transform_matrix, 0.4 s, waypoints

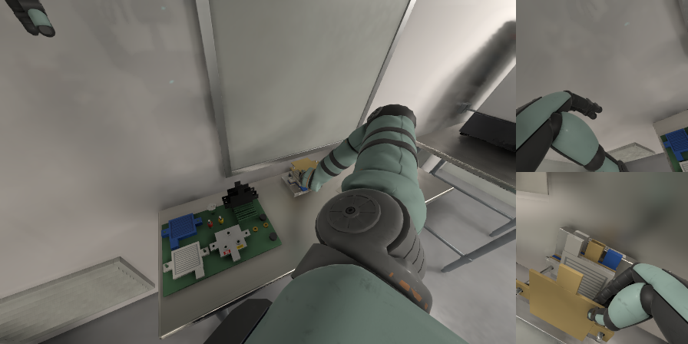R 328 -657 141, 69 -72 -10, -6 8 -99, 0, tips 12 33 104, 16 44 105, 3 45 105. L 424 -76 688, 0 0 -100, -100 0 0, 81, tips 13 10 103, 18 -89 104, 3 -90 105. Base. Head -46 41. Camera 52 -64 692, 52 -54 -66, -72 -70 0
right matrix: -0.721 -0.060 0.691 0.328 -0.693 0.083 -0.716 -0.657 -0.014 -0.995 -0.102 0.141; gripper: 0.000; thumb: 0.012 0.033 0.104; index: 0.016 0.044 0.105; middle: 0.003 0.045 0.105
left matrix: 0.001 -1.000 -0.003 0.424 -1.000 -0.001 0.001 -0.076 -0.001 0.003 -1.000 0.688; gripper: 0.081; thumb: 0.013 0.010 0.103; index: 0.018 -0.089 0.104; middle: 0.003 -0.090 0.105
base: 0.000 0.000 0.000
head: -0.798 0.721

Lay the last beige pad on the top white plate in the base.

right matrix: -0.718 0.006 0.696 0.328 -0.693 0.085 -0.716 -0.657 -0.064 -0.996 -0.057 0.128; thumb: 0.014 0.046 0.100; index: 0.017 0.033 0.101; middle: 0.004 0.042 0.103
left matrix: 0.000 -1.000 -0.001 0.423 -1.000 0.000 0.000 -0.076 0.000 0.001 -1.000 0.688
